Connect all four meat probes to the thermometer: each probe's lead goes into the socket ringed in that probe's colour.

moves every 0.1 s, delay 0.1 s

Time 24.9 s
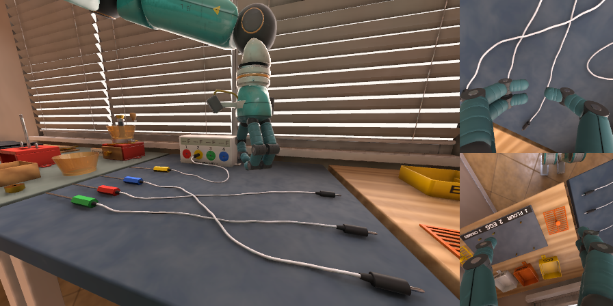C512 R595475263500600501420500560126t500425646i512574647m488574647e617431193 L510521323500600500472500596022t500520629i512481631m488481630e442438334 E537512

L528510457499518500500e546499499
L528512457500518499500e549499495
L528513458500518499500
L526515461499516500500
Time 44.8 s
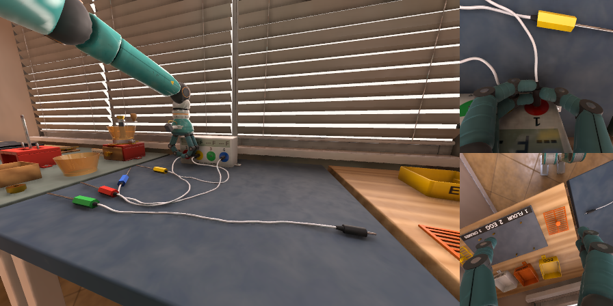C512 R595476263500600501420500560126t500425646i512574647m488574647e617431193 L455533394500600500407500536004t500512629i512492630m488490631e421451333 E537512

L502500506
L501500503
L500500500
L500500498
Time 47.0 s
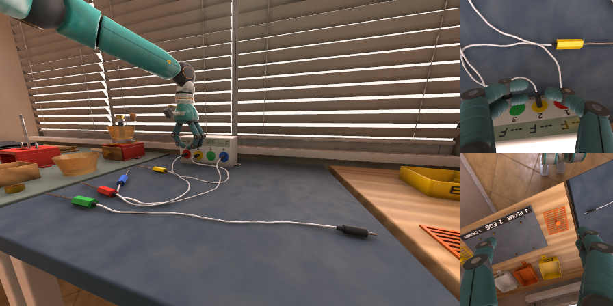C512 R595476263500600501420500560126t500425646i512574647m488574647e617431192 L465522378500600500415500553023t500521629i512481631m488481631e413446327 E537512

L538499464500518500500
L538499464499518500500
L537499464499518500500
L537499465499518500500
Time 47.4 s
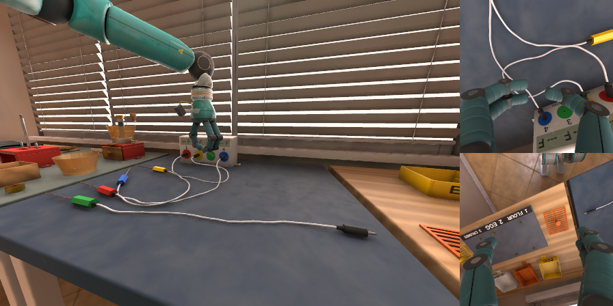C512 R595476263500600501420500560126t500425646i512574647m488574647e617431193 L482521362500600500433499574023t500521629i512481631m488481631e417444329 E537512

L538499465499518499500
L538499464499518499500e526493507
L537499465500518500500e528493507
L537500465500518500500e532494507
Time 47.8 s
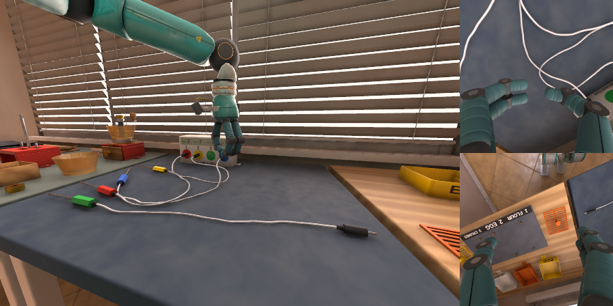C512 R595476263500600501420500560126t500425646i512574647m488574647e617431193 L498521347500600500455500589023t500521629i512481631m488481631e426442332 E537512

L537503464499518500500e535497507
L537505464499517500500e538496505
L537507465499517499500
L536508465500517499500
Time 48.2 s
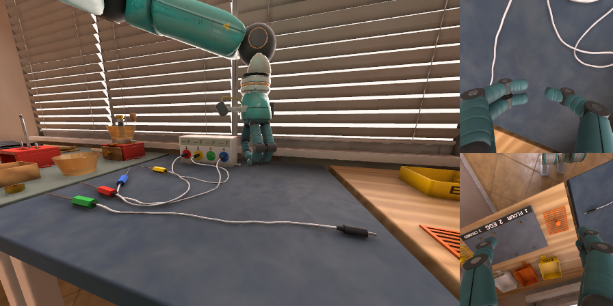C512 R595476263500600500420500560126t500425646i512574647m488574647e617431193 L512522333499600500477500597023t500521629i512481631m488481631e442440334 E537512

L536510464500517500500
L536512464500516500500
L535514466500515499500
L531514468499514499500e540506494
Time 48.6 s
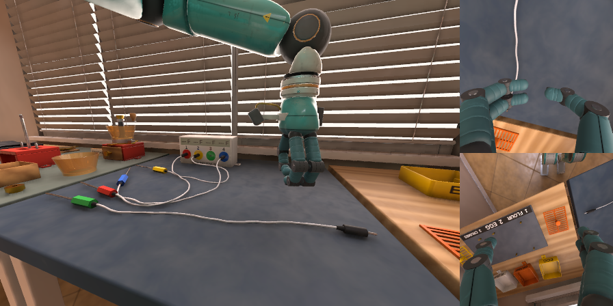C512 R595476263500600501420500560126t500425646i512574647m488574647e617431193 L530527316499600500505500600023t500521629i512481631m488481631e461441335 E537512

L528513471499513500500
L524512476500511500500
L519510481500508499500
L512507487500505499500
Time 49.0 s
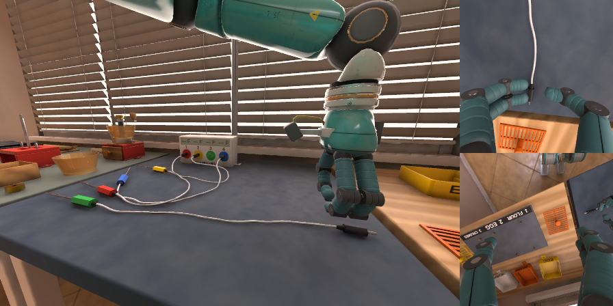C512 R595476263500600501420500560126t500425646i512574647m488574647e617431193 L541532305499600500522500598023t500521629i512481631m488481631e477444332 E537512

L507504493500503500500
L504502496500502500500
L502501498
hold
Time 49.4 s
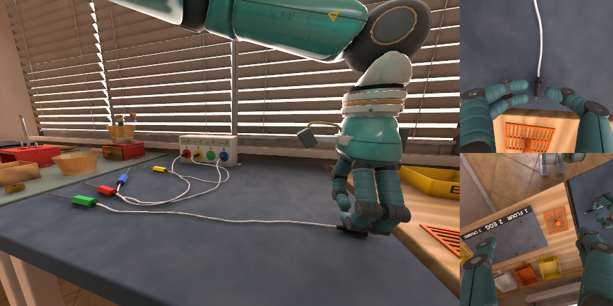C512 R595476263500600501420500560126t500425646i512574647m488574647e617431193 L545534301500600500527500596023t500521629i512481631m488481631e482446330 E537512

hold
hold
L501505501500501500500
L501510501
L500512501
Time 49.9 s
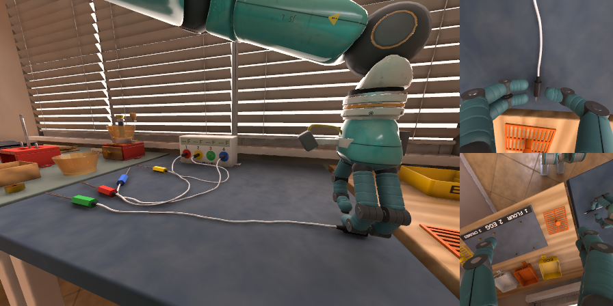C512 R595476263500600501420500560126t500425646i512574647m488574647e617431193 L545535301500600500528500596023t500521629i512481631m488481631e483447330 E537512

L500511501
L500510500
L500509500t500496500i500504500m500504500
L500506500t500495500i500505500m500505500
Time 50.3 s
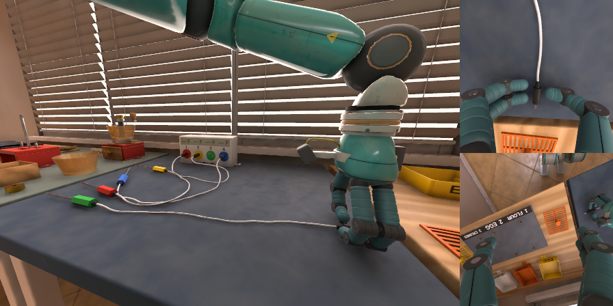C512 R595476263500600501420500560126t500425646i512574647m488574647e617431193 L545540301500600500528500596023t500520629i512481631m488481631e484450330 E537512

L500503500i500505500m500505500
Lt500497500i500505500m500505500
Lt500497500i500505500m500505500
Li500505500m500505500
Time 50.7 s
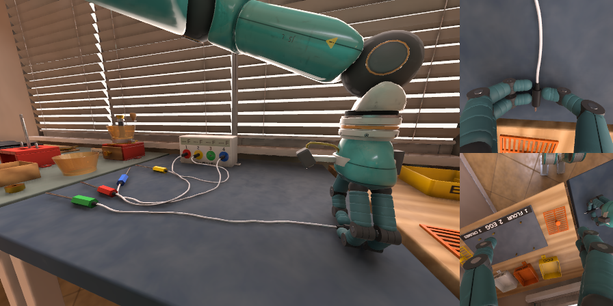C512 R595476263500600501420500560126t500425646i512574647m488574647e617431193 L545541301500600500528500596013t500516629i512486631m488486630e484451331 E537512

Lt500502500i500505500m500500501
Li500505500m500499500
Lt500498499i500501499m500502499
Lt500493497i500502498m500505498
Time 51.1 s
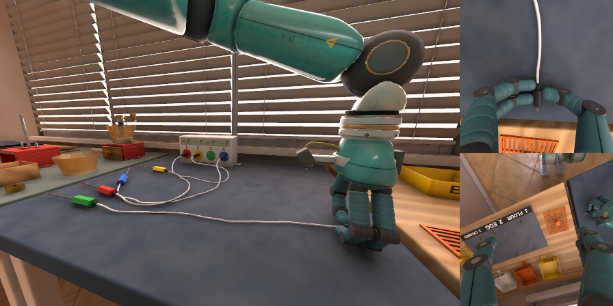C512 R595476263500600501420500560126t500425646i512574647m488574647e617431193 L545541301500600500528500596009t500517629i512492631m488488630e484451331 E537512

L500501500t500489495i500504497m500508496
Lt500490495i500506496m500508496
L500500500t500490495i500508496m500509496
L500496500
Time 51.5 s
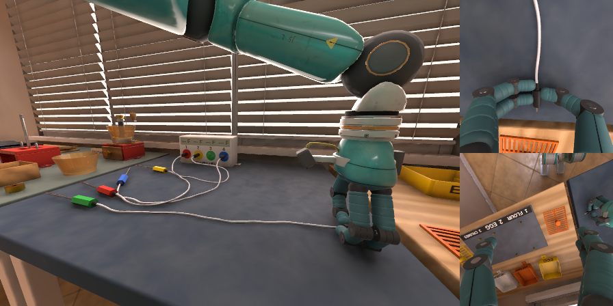C512 R595476263500600501420500560126t500425646i512574647m488574647e617431193 L545541301500600500528500596006t500513628i512491630m488489630e484451331 E537512

L499490500t500490494m500510495
L494482502500497499500t500489494i500509495
L488477505500493500500e483482503
L479476510500488500500e476480503
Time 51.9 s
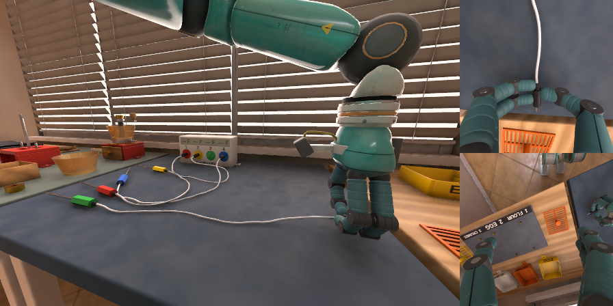C512 R595476263500600501420500560126t500425646i512574647m488574647e617431193 L544537301500600500527500596005t500513629i512491630m488490630e482448331 E537512

L473479516500485500500
L467487523500482501500
L466492529500481501500
L465497532500481500500
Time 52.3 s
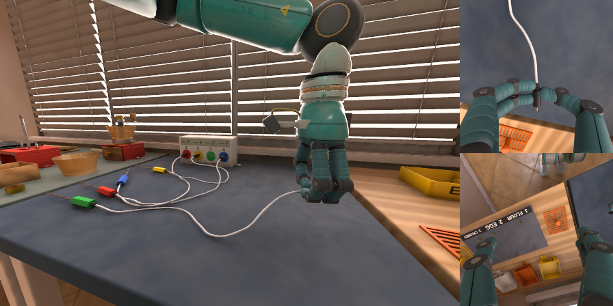C512 R595476263500600501420500560126t500425646i512574647m488574647e617431192 L531529310500600500502500600005t500513629i512492630m488490630e469442333 E537512

L466499532500481500500
L466499532500481500500
L466498532500481501500e460499499
L465499532500481501500e462497496
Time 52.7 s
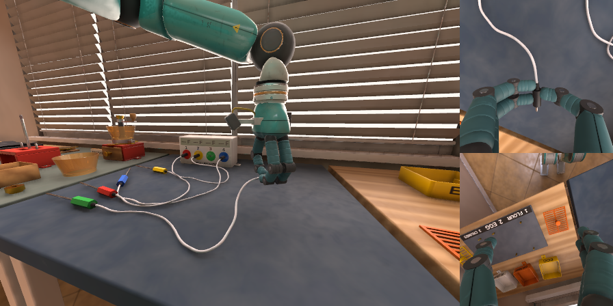C512 R595476263500600501420499560126t500425646i512574647m488574647e617431192 L518528322501600500477500597005t500513629i512492630m488490630e449442335 E537512

L465498532500481500500
L466499532500481500500
L465499533500481501500
L466499533501481501500
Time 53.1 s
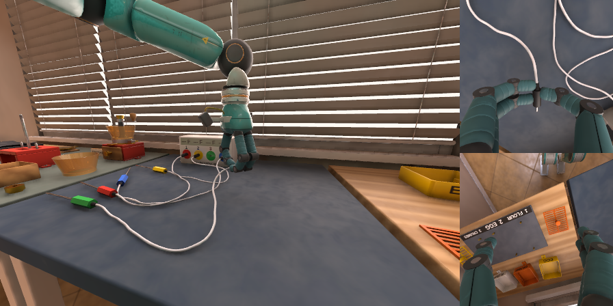C512 R595476263500600501420500560126t500425646i512574647m488574647e617431192 L503527336501600500450501587005t500513629i512492630m488490630e433442333 E537512

L467499533501481500500
L468501533500481500500
L469502534500481501500
L472503536500481501500e488501495
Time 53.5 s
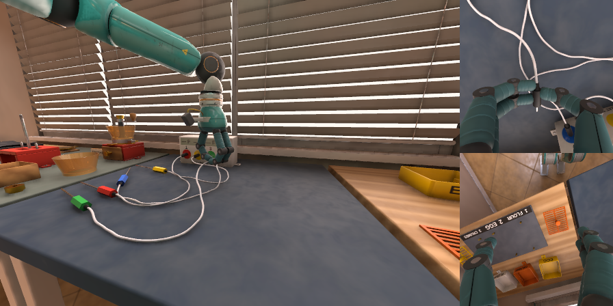C512 R595476263500600501420500560126t500425646i512574647m488574647e617431192 L487527352501600500425501566005t500513629i512492630m488490630e420444330 E537512

L476505536500481500500
L483508537501482500500
L489512537501484501500
L498511533501489501500
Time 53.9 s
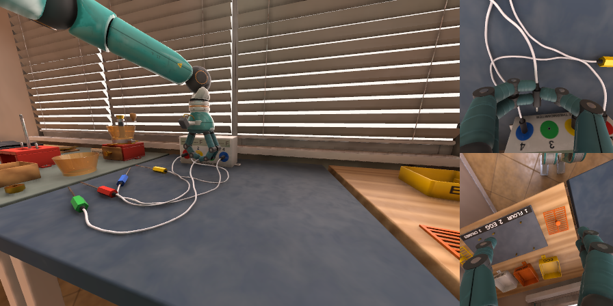C512 R595476263500600501420500560126t500425646i512574647m488574647e617431192 L477530368500600500410500543005t500513629i512492630m488490630e417446329 E537512

L504508528500493500500
L506504520
L504502512501499500500
L502501506
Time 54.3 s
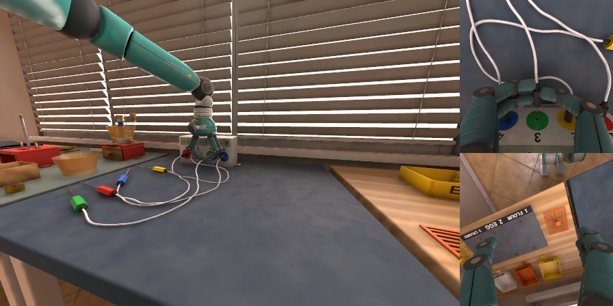C512 R595476263500600501420500560126t500425646i512574647m488574647e617431192 L478533378500600499406500535005t500513629i512492630m488490630e424448333 E537512

L501500503
hold
hold
L500500500
hold
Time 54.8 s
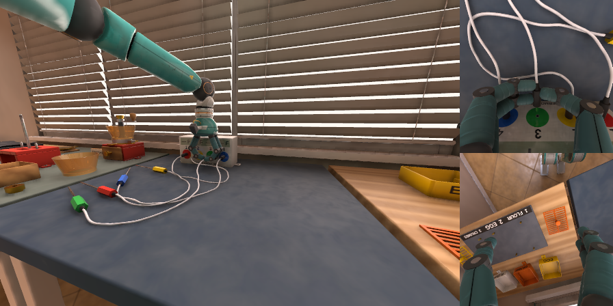C512 R595476263500600501420500560126t500425646i512574647m488574647e617431192 L479533380500600500406500535005t500513629i512492630m488490630e426449334 E537512

L500500501t500487492i500510494m500512494
L501500504500501500500t500484490i500513492m500514492
L502500508t500484489m500515491
L502500509499501500500i500514492
L502500508
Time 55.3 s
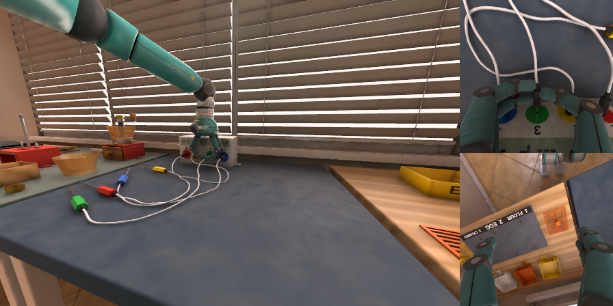C512 R595476263500600501420500560126t500425646i512574647m488574647e617431192 L479533382500600500407500536004t500512629i512492630m488490630e427449334 E537512

hold
L501499502
hold
hold
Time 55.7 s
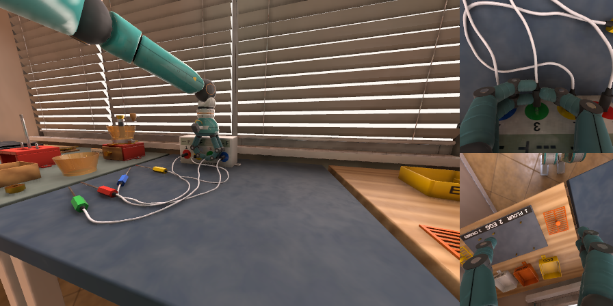C512 R595476263500600501420500560126t500425646i512574647m488574647e617431193 L479533384500600499407500536004t500512629i512492630m488490630e429450335 E537512

L502500504
L503500507
L503499509
L503500509
L504499510
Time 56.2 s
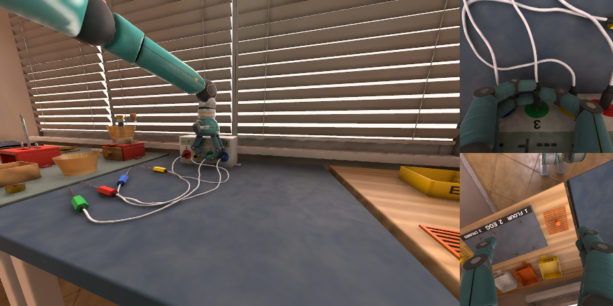C512 R595476263500600501420500560126t500425646i512574647m488574647e617431193 L480533385500600499407500536004t500512629i512492630m488490630e430450335 E537512

L504499511
L504499512
L503500510
L502500506
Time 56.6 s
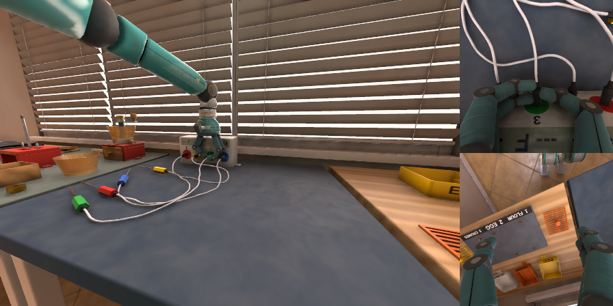C512 R595476263500600501420500560126t500425646i512574647m488574647e617431193 L480533386500600499407500536004t500512628i512492630m488490630e432451336 E537512

L501500503
L500500500
L500500498
L500500498
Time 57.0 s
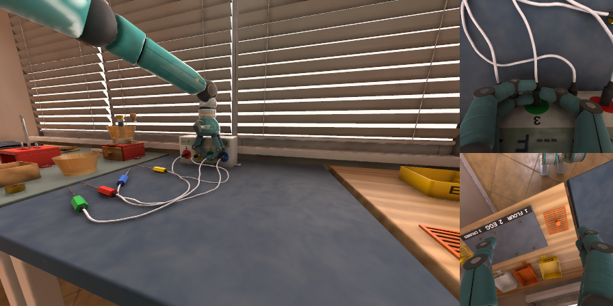C512 R595476263500600501420500560126t500425646i512574647m488574647e617431193 L480533386500600499407500536004t500512628i512492630m488490630e431450335 E537512

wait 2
L500500499t500486491i500512493m500513493
L500500500t500494496i500503497m500505496
Lt500504501i500493500m500495500
Lt500508502i500489501m500491500
Lt500508502i500489501m500491500
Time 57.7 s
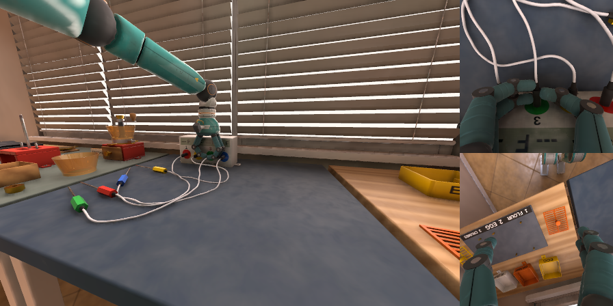C512 R595476263500600501420500560126t500425646i512574647m488574647e617431192 L480533386500600499407500536006t500513629i512491630m488489631e430450335 E537512

L500499500t500506500i500494500m500494500
L500495497t500502500i500498500e497494497
L498489494e494491496
L497481491
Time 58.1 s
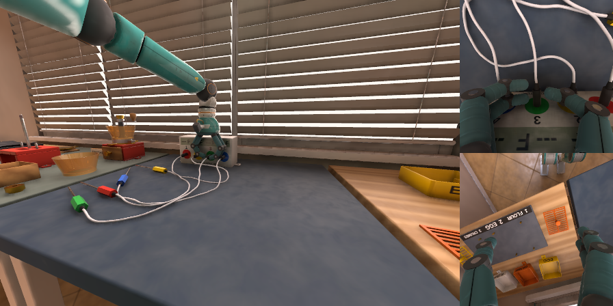C512 R595476263500600501420500560126t500425646i512574647m488574647e617431193 L480532386500600499407500536022t500520630i512481630m488482630e430449335 E537512

L496476487t500503499i500497500m500496500
L494473477t500511500i500489500m500489500
L491472469
L489474465
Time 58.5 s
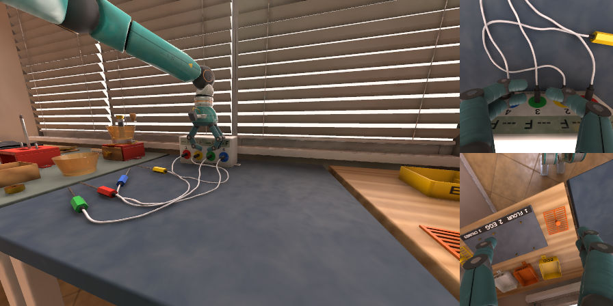C512 R595476263500600501420500560126t500425646i512574647m488574647e617431192 L478523379500600500407500536030t500524629i512478631m488477630e423445331 E537512

L489477465t500503500
L491481470
L493486476
L495490483
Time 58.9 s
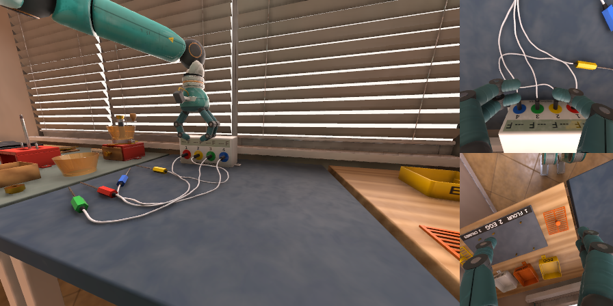C512 R595476263500600501420500560126t500425646i512574647m488574647e617431192 L474512365500600500407500536045t500532630i512470631m488470630e411443325 E537512

L497494490
L499497495
L500499498
hold
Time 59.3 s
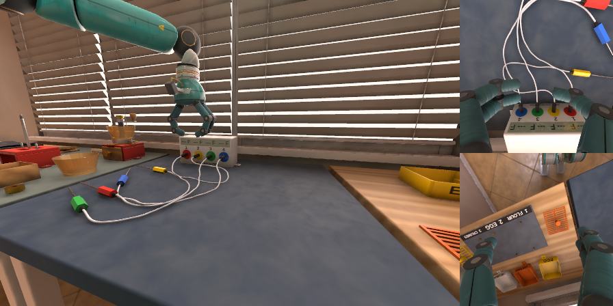C512 R595476263500600501420500560126t500425646i512574647m488574647e617431192 L472509359500600500407500536045t500532630i512470631m488470630e407443323 E537512

L500500500
hold
hold
hold
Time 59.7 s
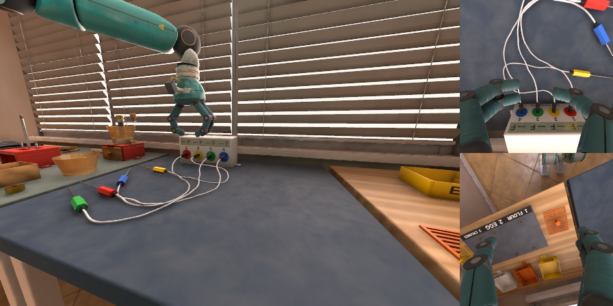C512 R595476263500600501420500560126t500425646i512574647m488574647e617431192 L472509359500600500407500536045t500532630i512470631m488470630e407443323 E537512

hold
hold
hold
hold
